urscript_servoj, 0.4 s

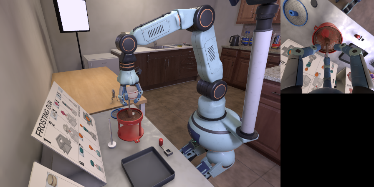R joints -10 6 94 -2 70 -96, 437 72 186, 0 -1 -100, -28 96 -1, 41, tips 0 -28 146, 25 14 146, -25 14 147. Torso joints 190. Base. Camera 492 681 498, -16 -89 -42, -98 18 -2
servoj([-0.1756, 0.1068, 1.6400, -0.0417, 1.2139, -1.6721])
rq_move(181)
set_thumb([0.000, -0.028, 0.146])
set_index([0.025, 0.014, 0.146])
set_middle([-0.025, 0.014, 0.147])
set_torso([0.190])
set_base([0.000, 0.000, 0.0000])

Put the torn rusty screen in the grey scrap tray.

servoj([-0.1696, 0.1548, 1.7413, -0.0408, 1.0623, -1.6729])
set_index([0.025, 0.015, 0.146])
set_middle([-0.025, 0.014, 0.146])
set_base([0.000, 0.000, -0.0002])
